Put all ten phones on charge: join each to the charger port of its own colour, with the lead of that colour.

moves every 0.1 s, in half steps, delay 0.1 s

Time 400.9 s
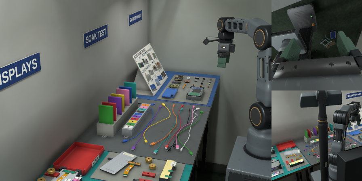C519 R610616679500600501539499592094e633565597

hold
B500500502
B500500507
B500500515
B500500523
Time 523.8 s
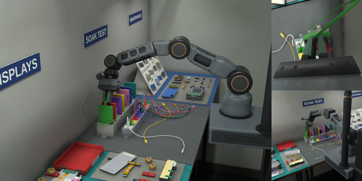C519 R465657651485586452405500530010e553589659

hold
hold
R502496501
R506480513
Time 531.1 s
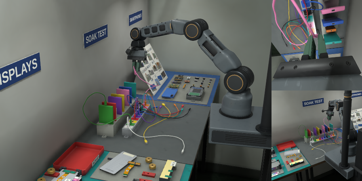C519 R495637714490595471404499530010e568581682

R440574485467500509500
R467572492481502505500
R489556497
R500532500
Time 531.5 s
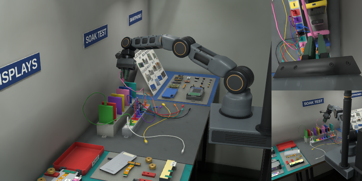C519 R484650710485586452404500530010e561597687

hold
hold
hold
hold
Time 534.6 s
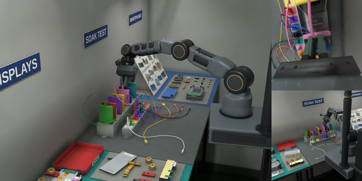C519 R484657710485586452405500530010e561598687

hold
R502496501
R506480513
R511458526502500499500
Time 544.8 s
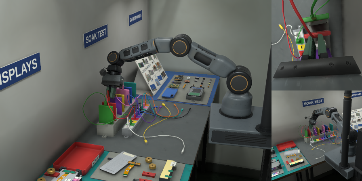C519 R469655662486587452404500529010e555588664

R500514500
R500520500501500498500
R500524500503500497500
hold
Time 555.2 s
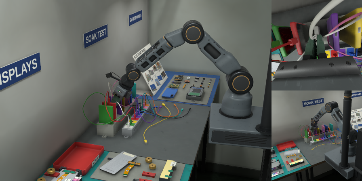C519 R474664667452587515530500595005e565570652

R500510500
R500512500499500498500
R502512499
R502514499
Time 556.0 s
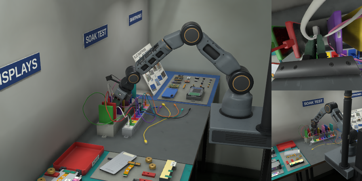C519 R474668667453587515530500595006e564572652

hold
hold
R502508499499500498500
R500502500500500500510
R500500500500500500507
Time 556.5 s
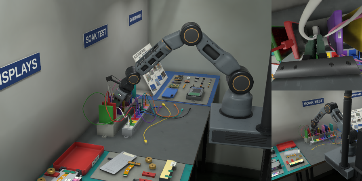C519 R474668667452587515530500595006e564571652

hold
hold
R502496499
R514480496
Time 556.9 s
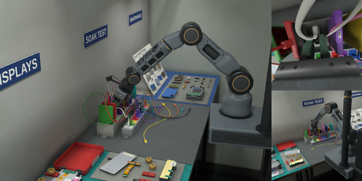C519 R474668667452587515530500595013e564571652

R528458495499498498500
R550436495504492491500
R572422499509486481500
R589422507514480474500
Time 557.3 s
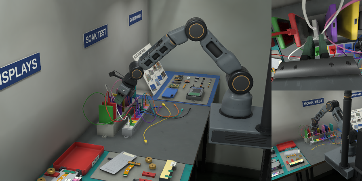C519 R484655666457589515524495597013e575561650

R600432519516476467510
R608448531517472462500
R610466541516470460500
R612484549518470460500
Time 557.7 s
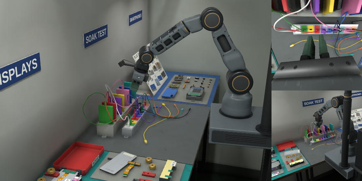C519 R504644671474595520504481598013e590552650

R610498555520468457500
R607512558522468457500
R604524563522470457500
R600532564520470459500
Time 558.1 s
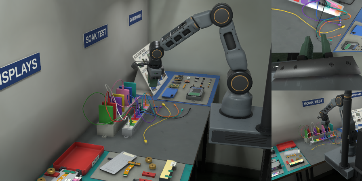C519 R527644683497595531474469591023e598549651

R596538565520470459500
R592546566520470457500
R588552567520470457500
R585556568522470459500
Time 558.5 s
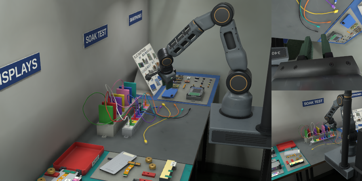C519 R547653698516587547445469577023e596550655

R580558566521470461500
R575564563521470461500
R570568562521470461500
R565572559521470461500
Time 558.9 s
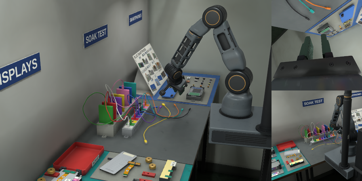C519 R564666712527572564421478558023e586557664

R561576556519470462500
R551576551519470462500
R542574541518472466500
R528562528511484480500
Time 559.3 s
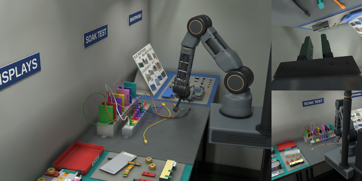C519 R577682724529554579407496537023e572573679

R516546514504494493500
R510526506
hold
hold
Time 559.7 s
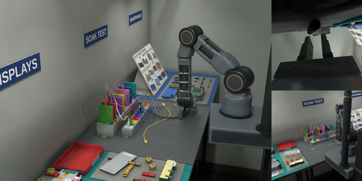C519 R580690727528550582405500532023e569580684

hold
R498504501498502501492
R496508501
R496512501500502500500
R498514501
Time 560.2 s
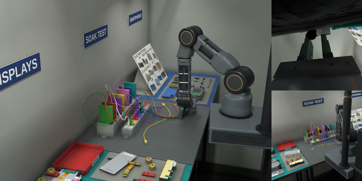C519 R580692727529550582406500533023e568582684

R500512500
R500510500
R500506500
hold
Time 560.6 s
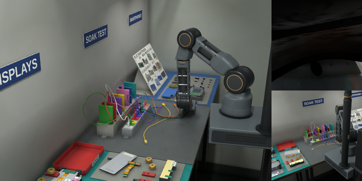C519 R580694727529550582406500534015e567584685

R500502500500500500484
hold
hold
hold
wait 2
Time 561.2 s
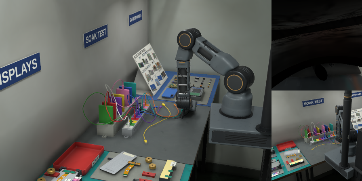C519 R580694727529550582406500534006e567584685

hold
hold
R494482500496504507500
R484458496492512517500
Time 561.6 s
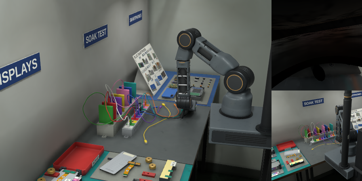C519 R579692727529551581406499535005e568582684

R470434489487522528500
R453418486483528536500
R437412482479530539500
R426412478480530541500
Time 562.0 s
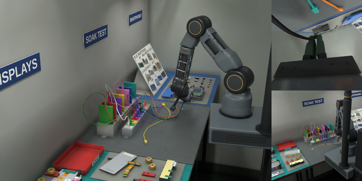C519 R569676724529567568417482553005e581563673

R419414476480530541500
R415418475480532541500
R410422472480532541500
R403426472478530541500
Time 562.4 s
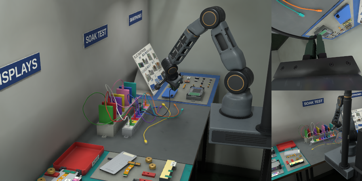C519 R551657718520584551440469574005e591554663

R399428469478530541500
R396432468478532541500
R394438468478532543500
R390446467479532545500
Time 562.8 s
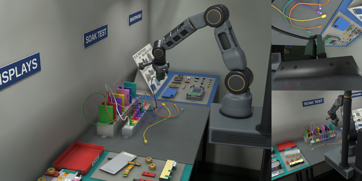C519 R528642711502594534469468590005e593552660

R387456466479534545500
R385468465477534545500
R385486465477536545500
R387506466477536545500
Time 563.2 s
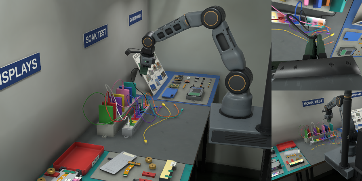C519 R504635703477595521503479598005e588555661

R396540468477534545500
R410572472480532543500
R437596482487522528500
R464604489493510514500
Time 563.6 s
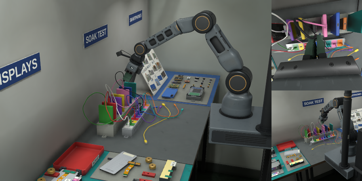C519 R485648697454588515528498596005e577562663

R484586494497504505500
R495560497499502502500
R499532498
hold
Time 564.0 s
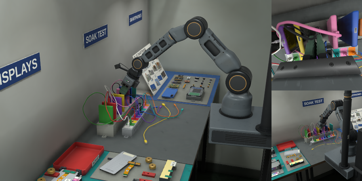C519 R483661696452586515530500595005e571567665

hold
hold
R501502502
R501506502
R501508502
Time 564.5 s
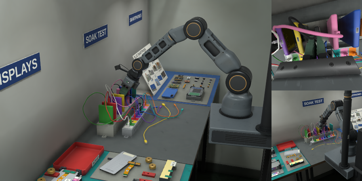C519 R483662696452586515530500595005e571568665

R502510501
R502508501
R500508500
R500510500
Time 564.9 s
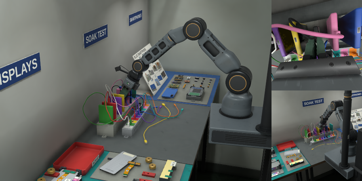C519 R483664697452586515530500595005e570568665

R500516500499500498500
R500520500
R501524498499500496500
R501526498
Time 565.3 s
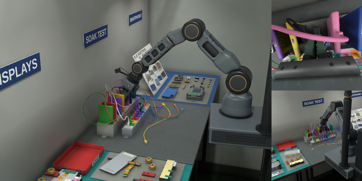C519 R483667696452587515530500595005e569570666

R502524499
hold
hold
R502510499499500498500
R500502500500500500510
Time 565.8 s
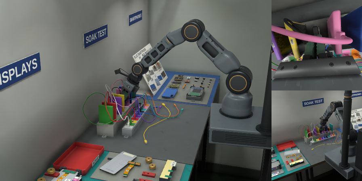C519 R483667696452587515530500595005e568570666

R500500500500500500508
hold
hold
R500498500
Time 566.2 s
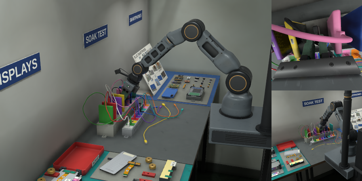C519 R483667696453587515530500595013e568570666

R512480497
R528458495502498499500
R552432494508488492500
R572416497516478481500
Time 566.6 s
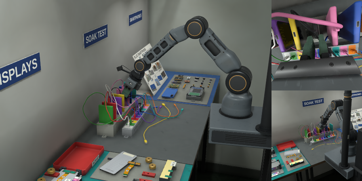C519 R489659696454587515526497596013e575563663

R585418508524470473500
R592432519529464468510
R593452531530460465500
R591470538531458463500
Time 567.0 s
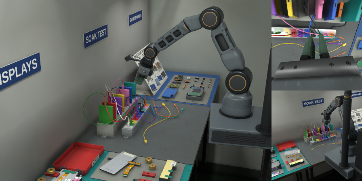C519 R508644699468592524498474597013e591553659

R586488543533458462500
R583504548533458462500
R578516552533458462500
R573526555533458462500
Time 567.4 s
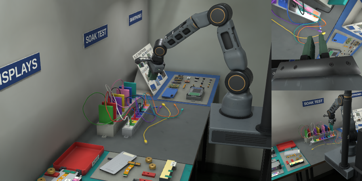C519 R526644709483591539459458581020e597550658

R568534554533458462500
R564540553533460462500
R558546553532460465500
R551548551531462467500
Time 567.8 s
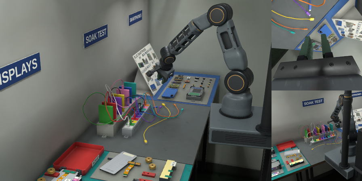C519 R540652721492582556427457552023e596552661

R548552549531464467500
R544554548531464469500
R539558545529464469500
R539564544529464468500
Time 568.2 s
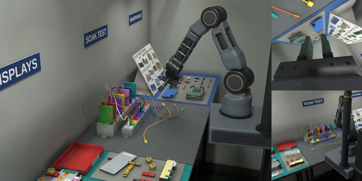C519 R550664731492570571408468521023e589557669

R539570544531462467500
R536574542532460466500
R530578535531460467500
R522576529527464470500
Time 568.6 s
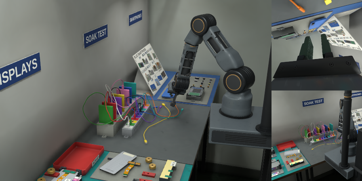C519 R558682741484553583401494484023e580570684

R516562521516478481500
R511548511
R505526505
hold
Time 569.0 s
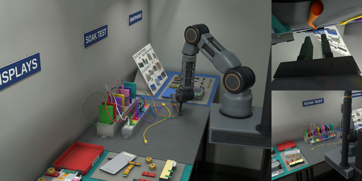C519 R560690743481550584402500478023e577581693

hold
hold
R498504499500502500492
R497508497
R497512497502502499500
